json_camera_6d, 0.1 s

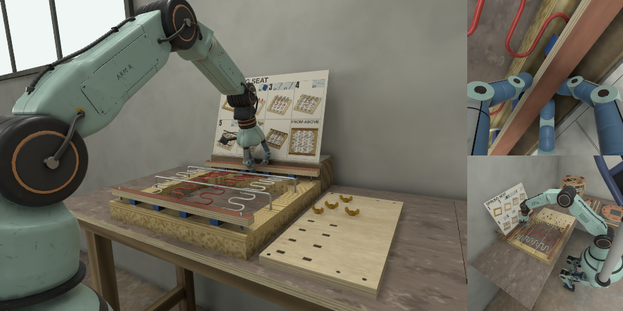R 78 36 1008, 21 89 41, 51 -46 73, 25, tips 0 -24 147, 14 12 145, -14 12 145. Base. Camera 283, -4 -98 -18
{"arm": {"position": [0.078, 0.036, 1.008], "rotation": [-0.831, -0.057, 0.553, 0.514, -0.456, 0.727], "gripper": 0.025, "thumb": [0.000, -0.024, 0.147], "index": [0.014, 0.012, 0.145], "middle": [-0.014, 0.012, 0.145]}, "base": [0.000, 0.000, 0.000]}

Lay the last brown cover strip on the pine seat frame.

{"arm": {"position": [0.079, 0.040, 1.009], "rotation": [-0.834, -0.060, 0.549, 0.514, -0.445, 0.733], "gripper": 0.024, "thumb": [0.000, -0.024, 0.146], "index": [0.014, 0.012, 0.144], "middle": [-0.014, 0.012, 0.144]}, "base": [0.000, 0.000, 0.000]}
